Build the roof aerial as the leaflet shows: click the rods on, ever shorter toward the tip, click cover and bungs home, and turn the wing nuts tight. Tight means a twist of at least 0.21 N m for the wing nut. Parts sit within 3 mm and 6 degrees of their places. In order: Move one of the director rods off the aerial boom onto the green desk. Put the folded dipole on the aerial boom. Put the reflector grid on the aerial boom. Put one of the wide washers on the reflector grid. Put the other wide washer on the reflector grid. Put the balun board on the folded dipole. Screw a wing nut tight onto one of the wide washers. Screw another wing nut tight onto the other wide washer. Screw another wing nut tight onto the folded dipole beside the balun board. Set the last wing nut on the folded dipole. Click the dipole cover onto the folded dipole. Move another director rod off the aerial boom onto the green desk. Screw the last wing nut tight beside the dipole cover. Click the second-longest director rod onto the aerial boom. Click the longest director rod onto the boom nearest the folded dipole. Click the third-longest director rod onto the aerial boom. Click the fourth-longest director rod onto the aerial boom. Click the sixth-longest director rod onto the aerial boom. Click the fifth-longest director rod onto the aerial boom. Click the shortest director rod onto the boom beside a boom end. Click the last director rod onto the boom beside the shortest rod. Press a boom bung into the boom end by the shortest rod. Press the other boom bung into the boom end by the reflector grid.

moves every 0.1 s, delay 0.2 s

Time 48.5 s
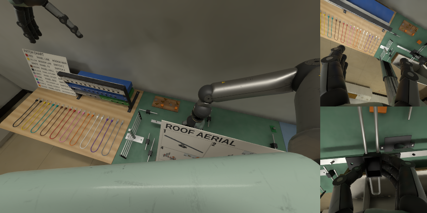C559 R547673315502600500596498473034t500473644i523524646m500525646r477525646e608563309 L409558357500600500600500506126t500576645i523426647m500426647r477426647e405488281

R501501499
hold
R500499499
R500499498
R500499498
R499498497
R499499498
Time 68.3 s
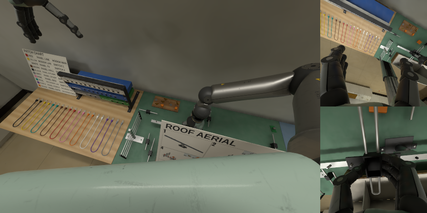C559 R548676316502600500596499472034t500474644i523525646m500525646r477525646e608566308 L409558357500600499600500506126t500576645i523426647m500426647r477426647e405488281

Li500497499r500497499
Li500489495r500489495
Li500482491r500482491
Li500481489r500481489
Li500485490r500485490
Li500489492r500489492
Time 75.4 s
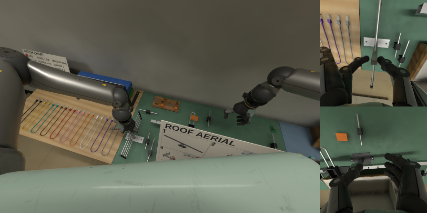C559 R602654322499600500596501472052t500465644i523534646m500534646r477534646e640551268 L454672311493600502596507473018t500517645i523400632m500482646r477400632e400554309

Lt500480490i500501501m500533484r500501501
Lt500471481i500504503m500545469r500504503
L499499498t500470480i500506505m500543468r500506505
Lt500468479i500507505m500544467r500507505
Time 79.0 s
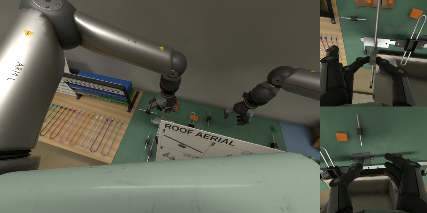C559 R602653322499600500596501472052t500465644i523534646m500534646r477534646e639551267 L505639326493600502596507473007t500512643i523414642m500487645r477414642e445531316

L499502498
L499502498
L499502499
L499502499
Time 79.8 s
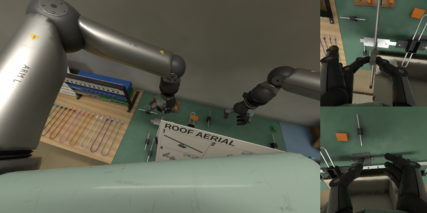C559 R602653322499600500596501472052t500465644i523534646m500534646r477534646e639551267 L505642326493600502596507473007t500512643i523414642m500487645r477414642e445533317

L499503499
L499503499
hold
L499499499
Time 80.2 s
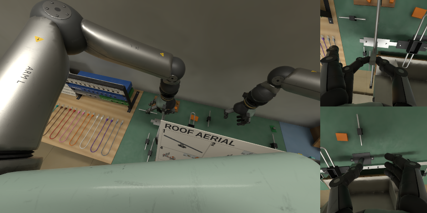C559 R602653322499600500596501472052t500465644i523534646m500534646r477534646e639551267 L505644326493600502596507473007t500512643i523414642m500487645r477414642e446535317

L498498499
hold
hold
hold
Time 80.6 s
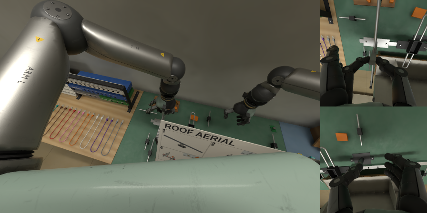C559 R602653322499600500596501472052t500465644i523534646m500534646r477534646e639551267 L505644326493600502596507473007t500512643i523414642m500487645r477414642e446535317

hold
Lt500474485i500501500m500540473r500501500
Lt500488495m500519492
Lt500501500i500499500m500501500r500499500
Lm500499500
hold
R499498500 L498498499t500500499m500500499
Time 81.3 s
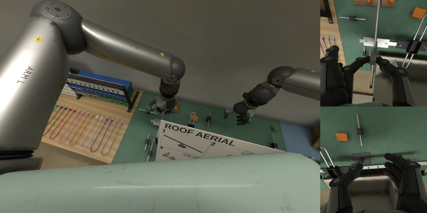C559 R602653322499600500596501472052t500465644i523534646m500534646r477534646e639551267 L505644326493600502596507473010t500514644i523414642m500486645r477414642e446535317

R502495505 L499493499t500501499m500499499
R505491511 L500489500t500506500i500497498m500495500r500497498
R509485520 L501491506t500509501i500494496m500492501r500494496
R512480529 L503495513t500510501i500493495m500494501r500494495
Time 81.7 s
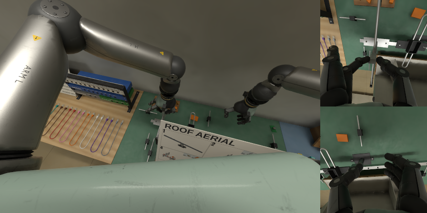C559 R602652324499600500596501472052t500465644i523534646m500534646r477534646e639551268 L505642326493600502596507473013t500515643i523413642m500485645r477413642e445534317

R514479533 L505501521500499500500t500505501i500489492m500497501r500489492
R514479532500500499500 L506505527
R511484524 L505503524i500492494r500491493
R506488515 L504497518i500496497r500495496
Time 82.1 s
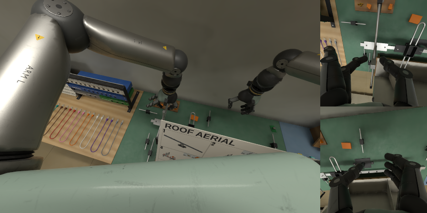C559 R608644337499600500596501472052t500465644i523534646m500534646r477534646e637549273 L507641334493600502596507473028t500524644i523406636m500478646r477407637e448533317

R502493506 L502491509i500496496r500496497
L500489501i500496497r500496496
L499492497r500497497
R499499498 L498496498r500496497
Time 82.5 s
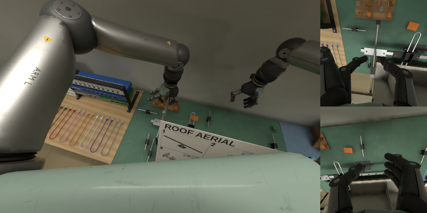C559 R611641342500600500596500472052t500465644i523534646m500534646r477534646e635547277 L509640340493600502596507473028t500524645i523401632m500478646r477400632e451534316

hold
hold
Lr500499499
B499500494
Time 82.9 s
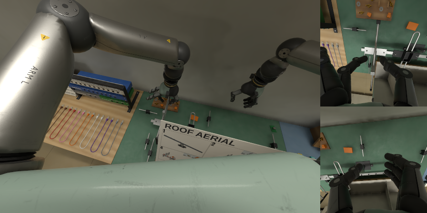C559 R611641343500600500596500472052t500465644i523534646m500534646r477534646e635547278 L509639340493600502596507473028t500524645i523398629m500478646r477398630e451533316

B497500483
B494500470
B491500458
B489501448
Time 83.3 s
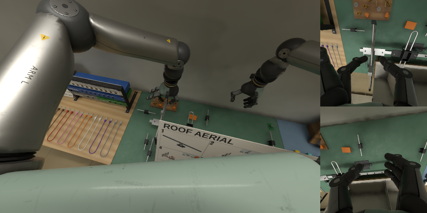C559 R611641342500600499596500472052t500465644i523534646m500534646r477534646e635547279 L509639340493600501596507473028t500524645i523397629m500478646r477397629e450533315

B488501438
B486501431
B485501428
B485501425
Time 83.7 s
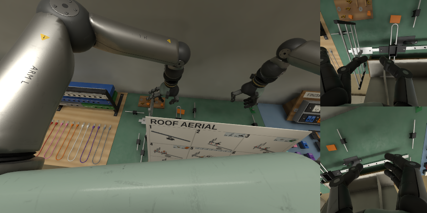C559 R611641342500600500596500472052t500465644i523534646m500534646r477534646e633547281 L509639340493600502596507473028t500524645i523397629m500478646r477397629e448533315

B485501424
B485501425
B486501427
B487501433
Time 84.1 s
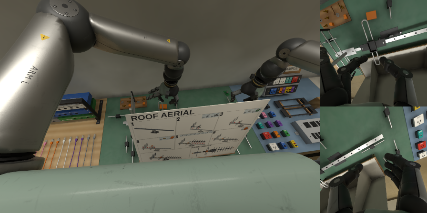C559 R611641342500600500596500472052t500465644i523534646m500534646r477534646e633547282 L508639340493600502596507473028t500524645i523397629m500478646r477397629e448533315

B488501441
B490500450
B492500460
B494500472
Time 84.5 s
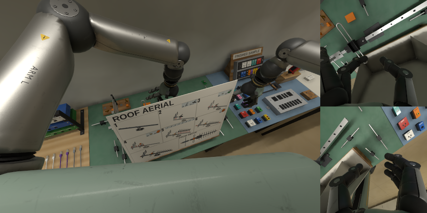C559 R611641343500600500596500472052t500465644i523534646m500534646r477534646e633547281 L508639340493600502596507473028t500524645i523397629m500478646r477397629e448533316

B497500484
B502501494
B512505500
B524509501
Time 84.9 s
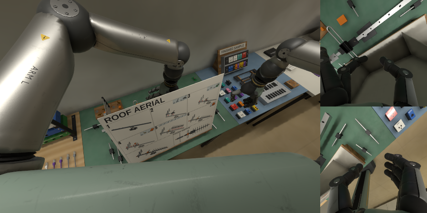C559 R611641343500600500596500472052t500465644i523534646m500534646r477534646e634547279 L508639341493600502596507473028t500524645i523397629m500478646r477397629e450533317

B533512500
B537513500
B534513501
B525510501
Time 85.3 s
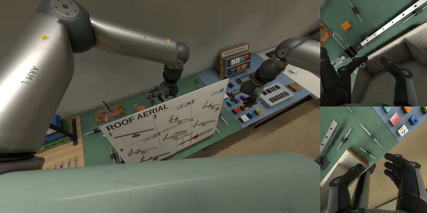C559 R610641344500600500596500472052t500465644i523534646m500534646r477534646e635547277 L508639341493600502596507473028t500524645i523397629m500478646r477397629e451533315

R501497493501500500500 B512505500
hold
hold
hold
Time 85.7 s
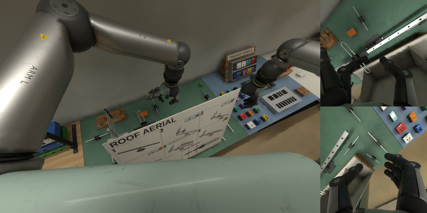C559 R612641341500600499596500472052t500465644i523534646m500534646r477534646e637547274 L509639338493600501596507473028t500524645i523397629m500478646r477397629e452532313

hold
hold
hold
hold
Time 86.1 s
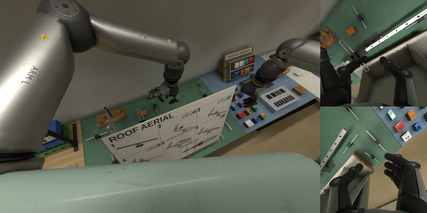C559 R611641343500600500596500472052t500465644i523534646m500534646r477534646e634548279 L508639341493600502596507473028t500524645i523397629m500478646r477397629e450533317

hold
hold
hold
L498500500t500505502m500495502
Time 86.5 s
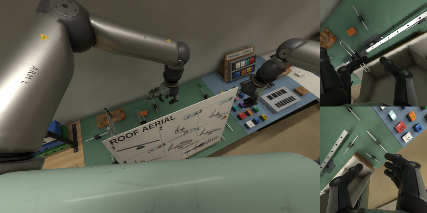C559 R611641342500600500596500472052t500465644i523534646m500534646r477534646e635547277 L509639340493600502596507473028t500524645i523397629m500478646r477397629e451533316

Lt500521506m500479505
Lt500538504m500461503
Lt500544500m500455499
Lt500534496m500466495
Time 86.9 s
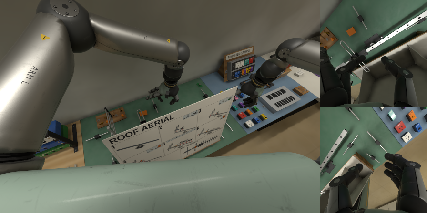C559 R611641343500600500596500472052t500465644i523534646m500534646r477534646e635547277 L508639340493600502596507473048t500533648i523397629m500467650r477397629e451533316

Lt500522495m500481496
Lt500512496
L499499499
Lt500503499m500501500
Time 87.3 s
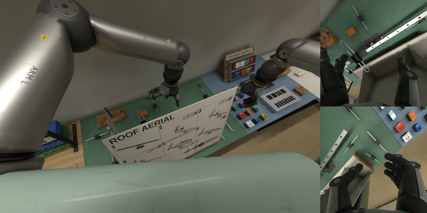C559 R611641342500600500596500472052t500465644i523534646m500534646r477534646e635547277 L508639340493600502596507473126t500571647i523397629m500427647r477397629e451533316

L499494499t500497499m500505500
L499486498t500493500m500508500
L499476498t500490499m500510499
L499468499t500490499m500510499
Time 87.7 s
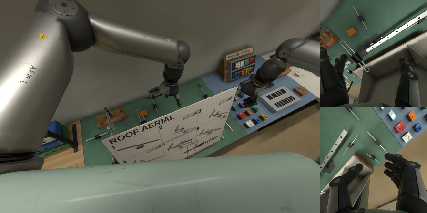C559 R611641342500600500596500472052t500465644i523534646m500534646r477534646e635547277 L509637340493600502596507473126t500572646i523397629m500429647r477397629e451532316

L496464500t500491499m500510499
L492466502t500493500m500510500e497472491
L484478505t500494500m500511500e494477493
L477493508500499500500t500494500m500512500e488491498
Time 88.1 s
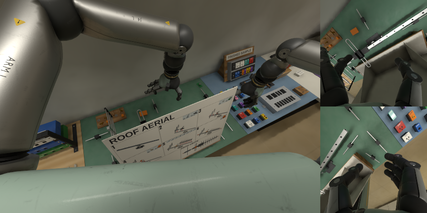C559 R611641342500600500596500472052t500465644i523534646m500534646r477534646e635547277 L508624341493600502596507473102t500561645i523397629m500442646r477397629e449525314

L471510510500495500500t500493500m500512497
L468522513500490499500t500492499m500512492
L467531513500483499500t500492500m500512488
L466536513500475499500t500491499m500511487
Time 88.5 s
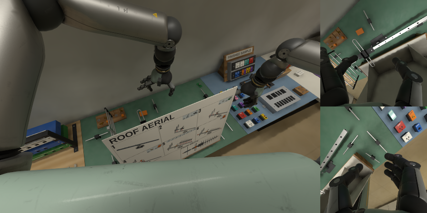C559 R611641343500600500596500472052t500465644i523534646m500534646r477534646e635547278 L498624345493600502597507478081t500555645i523397629m500456645r477397629e442519313

L465539512500468499500t500491496m500510491e477537508
L463541511501464499500t500491492m500510495
L462541511501463499500t500491490m500508499
L461541510501463499500t500491487m500503500
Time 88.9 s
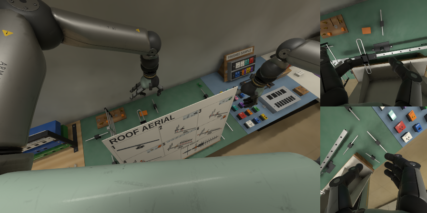C559 R611641342500600500596500472052t500465644i523534646m500534646r477534646e635547277 L484639351494600498598506518057t500545643i523397629m500470631r477397629e432531316

L461541509501463500500t500490490m500503500
L461540508501464500500t500491494
L461539507502464499500t500492498
L460540505502463499500t500493500
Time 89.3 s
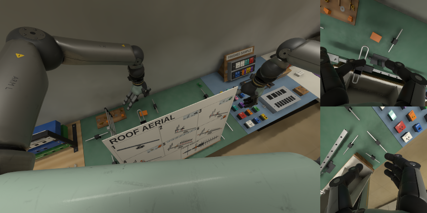C559 R611640342500600500596500472052t500465644i523534646m500534646r477534646e635547277 L468658356496600496574505568039t500533630i523397629m500476631r477397629e422547316

L459539504502463500500t500498501
L458539503502463500500t500497500
L460537503502467499500
R499499499 L461536503501472500500
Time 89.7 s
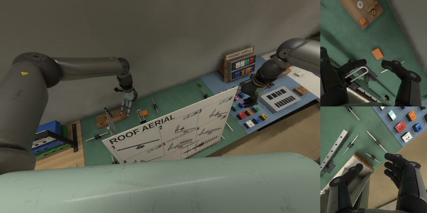C559 R611640342500600500596500472052t500465644i523534646m500534646r477534646e635547277 L451675359499600497527503596032t500526629i523397629m500477631r477397629e412561313

L465534503501479500500t500499500
L470532502501487500500
L477528500501493500500
L483523498
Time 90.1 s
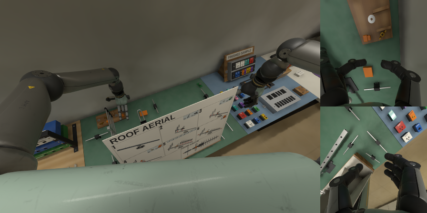C559 R611640343500600500596500472052t500465644i523534646m500534646r477534646e636547277 L435691361500600497489503599030t500525629i523397629m500477631r477397629e408573309

L481515493
L474508488
L468504485
L468502484
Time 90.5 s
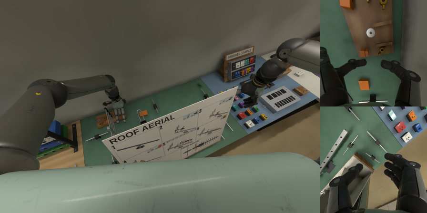C559 R611641342500600500596500472052t500465644i523534646m500534646r477534646e635547277 L426700359500600498485502599030t500525629i523397629m500477631r477397629e407579307

L477503488
L487506494
L495505497
hold
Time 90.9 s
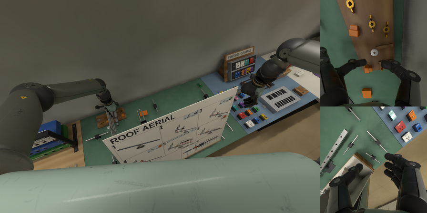C559 R612640343500600500596500472052t500465644i523534646m500534646r477534646e636547277 L416702355500600498485502599030t500525629i523397629m500477631r477397629e399579303

L500500499
hold
hold
L499502498
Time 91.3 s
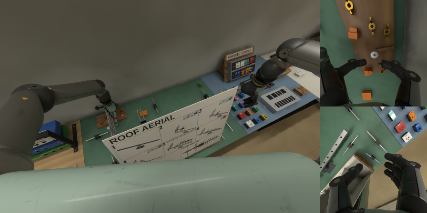C559 R611641343500600500596500472052t500465644i523534646m500534646r477534646e635547277 L415703355500600498485502599030t500525629i523397629m500477631r477397629e398580302

L499507498
L500511498
L500513499500500499500
L500513499
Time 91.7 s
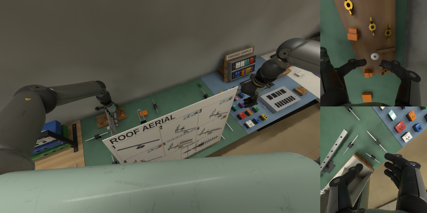C559 R611640343500600500596500472052t500465644i523534646m500534646r477534646e636547277 L415705354500600498485502599030t500525629i523397629m500477631r477397629e399581302

L499511498
L499505499
hold
hold
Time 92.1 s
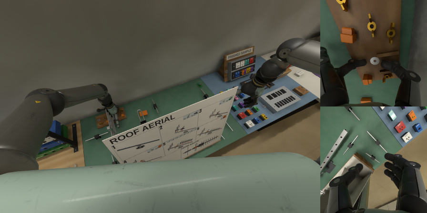C559 R611641343500600500596500472052t500465644i523534646m500534646r477534646e636547277 L415710354501600498485502599030t500525629i523397629m500477631r477397629e403585302

Lm500501500
Lt500496500m500505500
L500500498t500493500m500508500
Lt500490500m500510500
Lt500490500m500505500
L499500498m500505500
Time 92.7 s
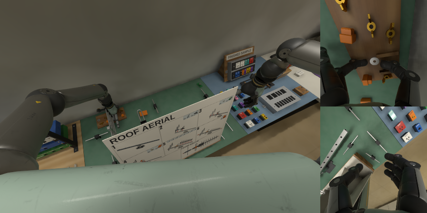C559 R611641343500600500596500472052t500465644i523534646m500534646r477534646e636547277 L415710354501600498485502599024t500522629i523397629m500481631r477397629e403586302

Lt500503499m500503498
Lt500502498i500505504m500507496r500505504
Li500506505r500506505
Lt500498499i500506505m500507497r500506505
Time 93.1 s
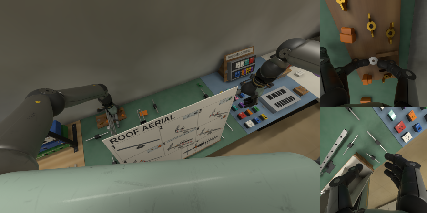C559 R611641343500600500596500472052t500465644i523534646m500534646r477534646e635547277 L415710355501600498485502599015t500517630i523397629m500484632r477397629e403585302

Li500506505m500506498r500506505
Li500506505r500506505
Li500507505r500507505
hold
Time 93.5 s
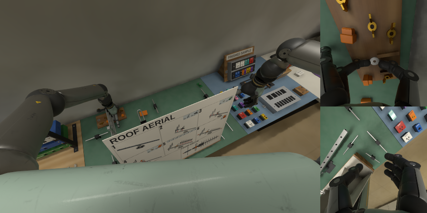C559 R611641343500600500596500472052t500465644i523534646m500534646r477534646e636547277 L415711354501600498485502599016t500519628i523404634m500486630r477404634e403586302

L499497499
L499493499i500503502r500503502
L499491499i500504502r500503502
L498490498
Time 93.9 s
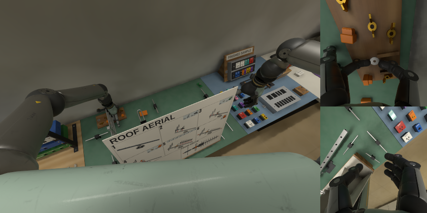C559 R611641343500600500596500472052t500465644i523534646m500534646r477534646e635547277 L415710354501600498485502599016t500520629i523411639m500486631r477411639e403585302

L495488494
L489487489i500503501
L480486481e476485492
L471485474
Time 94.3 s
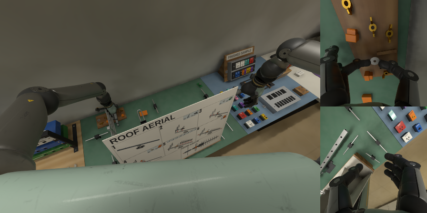C559 R611641343500600500596500472052t500465644i523534646m500534646r477534646e636547277 L414706353501600498485502599015t500520629i523415642m500486631r477413641e399582301

L467482467
L467480461
L474476456
L483473454
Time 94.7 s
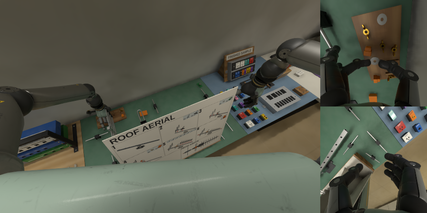C559 R611641342500600500596500472052t500465644i523534646m500534646r477534646e636548277 L403700343501600498485502599015t500520629i523417642m500487631r477413641e384574294

L492470453499499500500
L498469453
L505469456
L512468457e482483469
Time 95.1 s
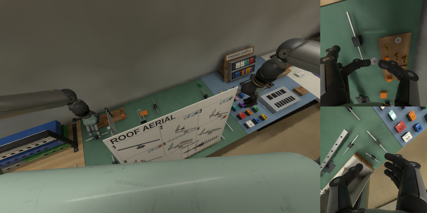C559 R611641343500600500596500472052t500465644i523534646m500534646r477534646e636548278 L395688325501600498484502599015t500520629i523417642m500487631r477413641e368565278

L522468461e489485479
L531469467
L539473476
L545479484
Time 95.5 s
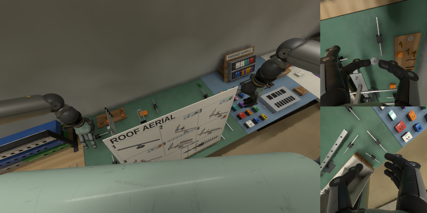C559 R611640343500600500596500472052t500465644i523534646m500534646r477534646e636548278 L400675307500600498484502599015t500520629i523417642m500487631r477413641e360558264

L543491491
L536503494
L523517495
L512528496
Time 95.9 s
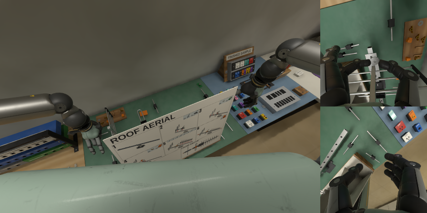C559 R611641343500600500596500472052t500465644i523534646m500534646r477534646e635548278 L418666299500600498484502599015t500520629i523417642m500487631r477413641e361557269

L503528497e509513511
L500520498e507508508
L499511499
hold
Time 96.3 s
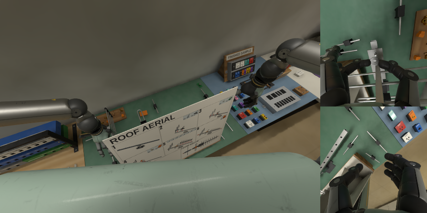C559 R611641343500600500596500472052t500465644i523534646m500534646r477534646e636548278 L424676298500600497484503599015t500520629i523417642m500487631r477413641e366563277

hold
hold
hold
Lt500496498i500501501m500504499
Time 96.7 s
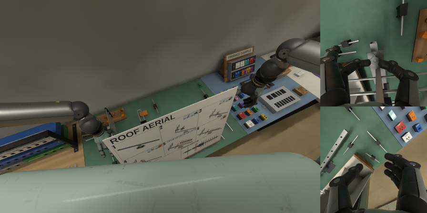C559 R611641343500600500596500472052t500465644i523534646m500534646r477534646e636548278 L424679298501600498484502599015t500520629i523417642m500487631r477413641e367564277

L499501500
L499503501
L500504501500499499500t500496498m500506498
L500503500
L499503499
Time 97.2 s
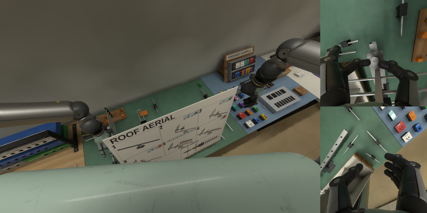C559 R611641343500600500596500472052t500465644i523534646m500534646r477534646e636548278 L424680298501600498484502599015t500519629i523418643m500486632r477413641e367564277

L499503498
L500504498
L500504499
L499504499
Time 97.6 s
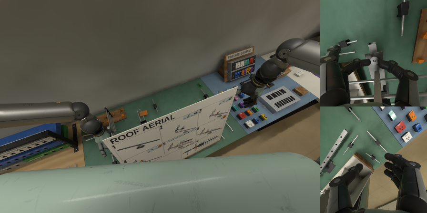C559 R611641343500600500596500472052t500465644i523534646m500534646r477534646e636548278 L424681298501600498483503599015t500519629i523418643m500486632r477413641e367565277

L499504499
hold
Lm500507496
hold
